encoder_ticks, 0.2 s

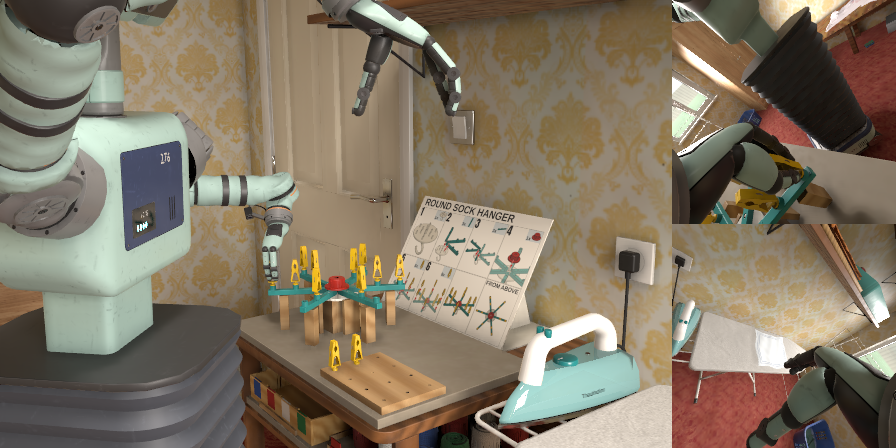R joints 121 69 -79 107 -118 102 -146, 452 -146 538, 0 0 -100, 100 0 0, 81, tips 13 -10 103, 18 89 104, 3 90 105. L joints -48 51 43 102 146 -122 -66, 81 526 147, 0 0 -100, -15 99 0, 7, tips 13 -30 104, 18 -49 105, 3 -49 105. Torso joints 335. Base. Camera 534 -905 567, -20 96 -20, 98 20 -3
3429,2833,1150,3263,702,3205,384,81,13,-10,103,18,89,104,3,90,105,1504,2626,2536,3208,3705,662,1299,7,13,-30,104,18,-49,105,3,-49,105,335,0,0,2048

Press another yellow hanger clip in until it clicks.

3429,2834,1150,3264,702,3205,384,81,13,-10,103,18,89,104,3,90,105,1501,2619,2540,3218,3698,672,1307,0,14,-47,98,17,-39,101,3,-43,102,335,0,0,2048
